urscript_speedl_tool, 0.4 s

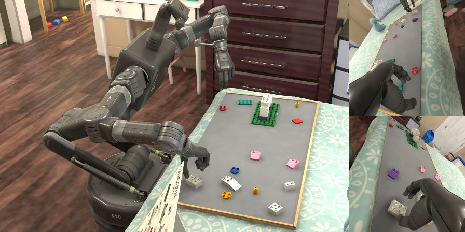R 17 934 1275, 0 100 1, 73 -1 68, 47, tips 15 16 124, 24 78 125, 6 78 125, -10 40 66, -22 39 60. L 162 905 1883, 0 100 0, -17 0 98, 43, tips 15 -17 124, 23 -75 125, 7 -76 125, -10 -40 66, -21 -39 60. Base. Camera 1000, -3 49 87, 100 5 0

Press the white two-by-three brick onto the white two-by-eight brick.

speedl(in_tool([-0.001, -0.004, 0.020, 0.00, 0.00, 0.00]), a=5) # right
rq_move(130) # right
set_thumb([0.000, 0.000, 0.000]) # right
set_index([0.000, 0.000, 0.000]) # right
set_middle([0.000, 0.000, 0.000]) # right
set_ring([0.000, 0.000, 0.000]) # right
set_little([0.000, 0.000, 0.000]) # right
speedl(in_tool([0.000, 0.000, 0.000, 0.00, 0.00, 0.00]), a=5) # left
rq_move(140) # left
set_thumb([0.000, 0.000, 0.000]) # left
set_index([0.000, 0.000, 0.000]) # left
set_middle([0.000, 0.000, 0.000]) # left
set_ring([0.000, 0.000, 0.000]) # left
set_little([0.000, 0.000, 0.000]) # left
set_base([0.000, 0.000, 0.000])
